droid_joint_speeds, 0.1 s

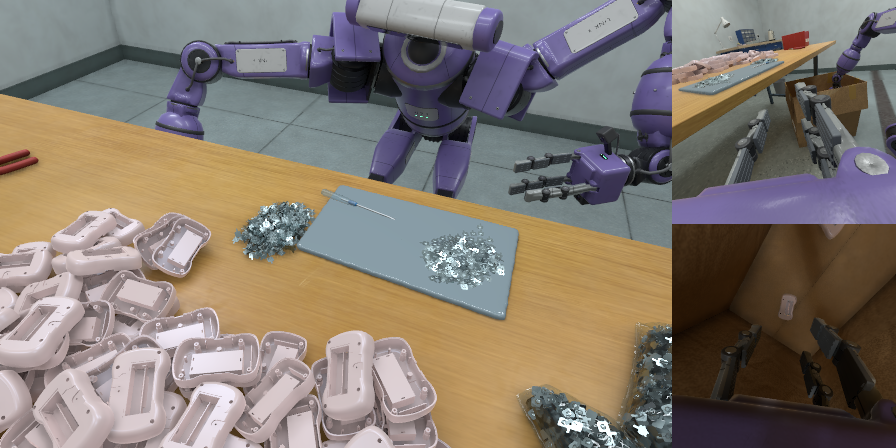R joints 109 96 -124 82 -62 27 -66, 518 -569 272, 1 -1 -100, 87 -50 1, 66. L joints 70 147 -80 132 47 71 -150, 476 283 733, 51 -86 -11, -86 -51 4, 44. Torso joints 24. Camera 1264 194 1193, -73 -28 -63, -37 93 2

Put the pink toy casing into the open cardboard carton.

[0.24, 0.60, 0.33, 0.49, -0.59, 0.52, 0.32, 0.48, 0.00, -0.01, 0.00, 0.00, 0.00, -0.01, -0.01, 0.65, 0.006]
